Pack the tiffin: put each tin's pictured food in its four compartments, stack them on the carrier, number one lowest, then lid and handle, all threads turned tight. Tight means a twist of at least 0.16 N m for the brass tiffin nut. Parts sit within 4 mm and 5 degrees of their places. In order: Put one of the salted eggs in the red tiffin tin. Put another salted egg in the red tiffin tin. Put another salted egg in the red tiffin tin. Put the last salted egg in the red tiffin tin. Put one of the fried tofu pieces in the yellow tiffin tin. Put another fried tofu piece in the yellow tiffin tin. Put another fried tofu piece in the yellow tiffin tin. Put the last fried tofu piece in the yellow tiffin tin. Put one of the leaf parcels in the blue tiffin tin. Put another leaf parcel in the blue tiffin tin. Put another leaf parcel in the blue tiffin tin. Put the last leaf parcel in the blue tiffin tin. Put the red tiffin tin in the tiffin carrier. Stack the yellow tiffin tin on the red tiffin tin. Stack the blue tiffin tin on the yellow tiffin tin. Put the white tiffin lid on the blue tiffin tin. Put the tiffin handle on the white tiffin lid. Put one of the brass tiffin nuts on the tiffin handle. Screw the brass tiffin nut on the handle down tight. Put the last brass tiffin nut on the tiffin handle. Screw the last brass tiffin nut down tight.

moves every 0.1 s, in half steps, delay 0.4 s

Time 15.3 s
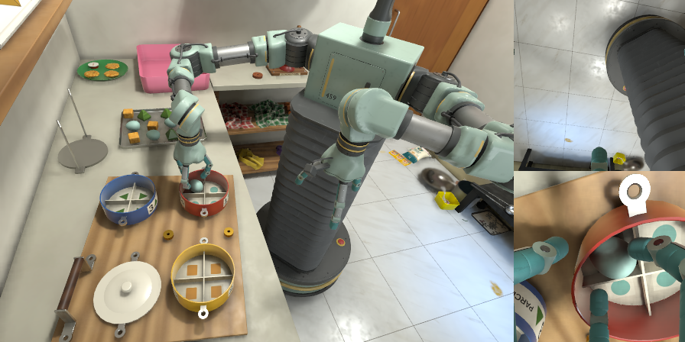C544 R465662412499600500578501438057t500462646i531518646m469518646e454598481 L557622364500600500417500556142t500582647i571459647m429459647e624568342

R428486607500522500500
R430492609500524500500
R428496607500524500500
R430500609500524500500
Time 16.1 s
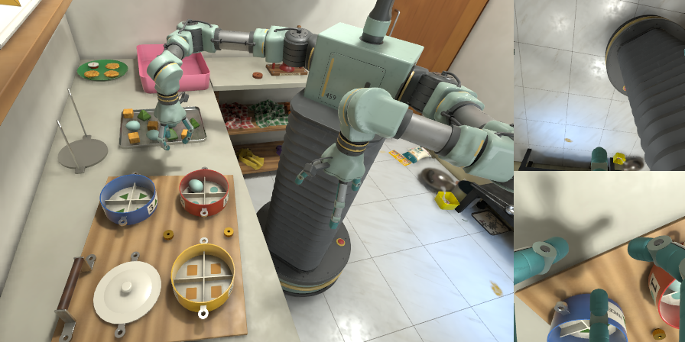C544 R445650441500600500562500422057t500462646i531518646m469518646e455589512 L557622364500600500417500556142t500582647i571459647m429459647e624568342

R443510588500520500500
R456508567500514500500
R471506547500510500500
R487502524
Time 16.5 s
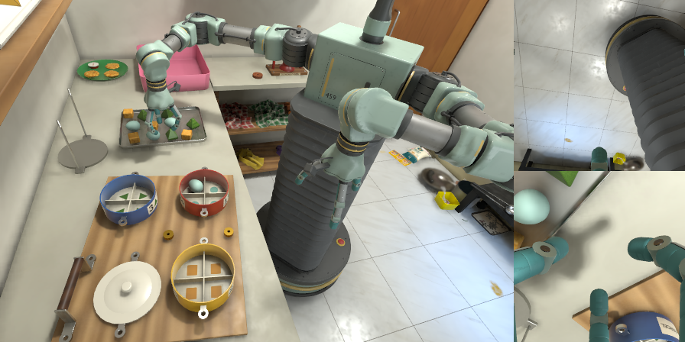C544 R430652464500600500548500412057t500462646i531518646m469518646e460587529 L557622364500600500417500556142t500582647i571459647m429459647e624568342

hold
hold
hold
R503514500i502501500m499501500
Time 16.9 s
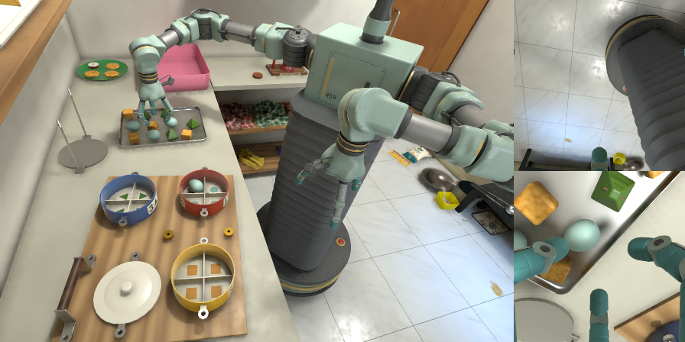C544 R422654476500600500540500409057t500462646i531518646m469518646e462586533 L557622364500600500417500556142t500582647i571459647m429459647e624568342

R503534500
R504560499501502501500i501501500
R504574499m499501500
R504572499
R503560500
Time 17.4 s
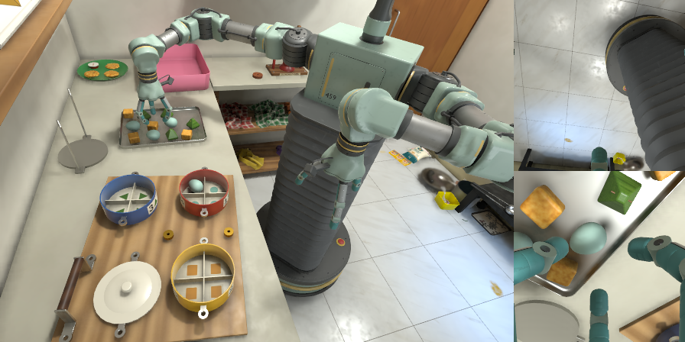C544 R421654476500600500540500408057t500462646i531518646m469518646e462586533 L557622364500600500417500556142t500582647i571459647m429459647e624568342

R503538500
R503522500
hold
hold
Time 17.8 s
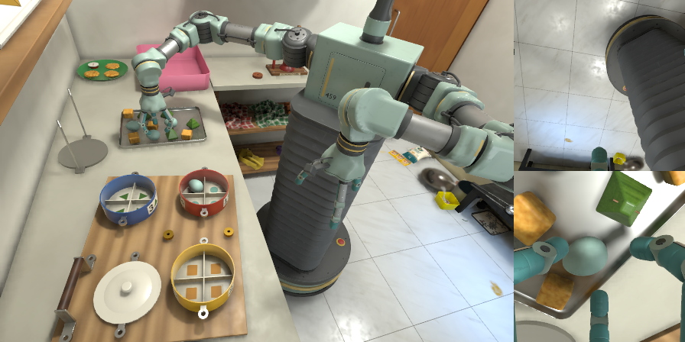C544 R421667476500600501539501408059t500462646i532519646m468519646e461589531 L557622364500600500417500556142t500582647i571459647m429459647e624568342

hold
Rt500504500m502499501
hold
hold
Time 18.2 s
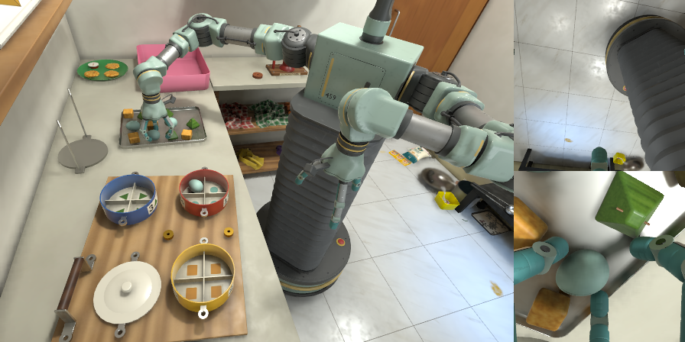C544 R421673476499600501539501408059t500462646i532519646m467519646e461590530 L557622364500600500417500556142t500582647i571459647m429459647e624568342

Rt500504500m502499501
Rt500504500
Rm502499501
Rm502499500
R503498500m503498500
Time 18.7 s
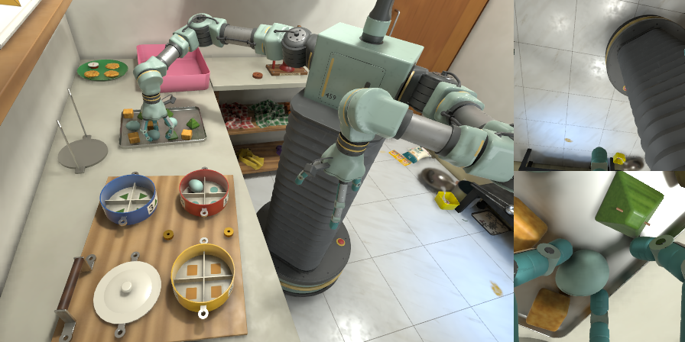C544 R421673476499600501539501408055t500466646i532519646m469518647e461590530 L557622364500600500417500556142t500582647i571459647m429459647e624568342

Rm503498500
hold
Rm503498500
Rt500501500
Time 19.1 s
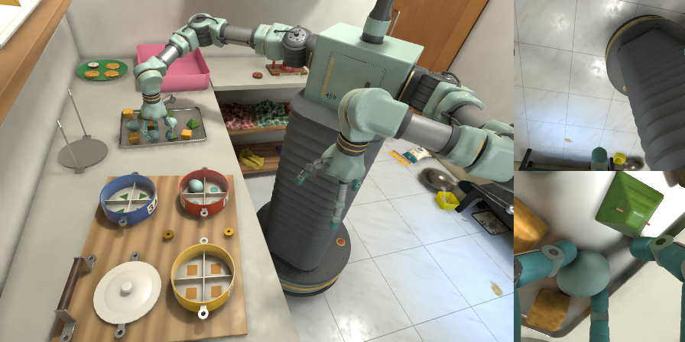C544 R421673476499600501539501408052t500470646i532519646m471517648e461590530 L557622364500600500417500556142t500582647i571459647m429459647e624568342

hold
R503496503t500502500
R503490503t500503500
R503478500
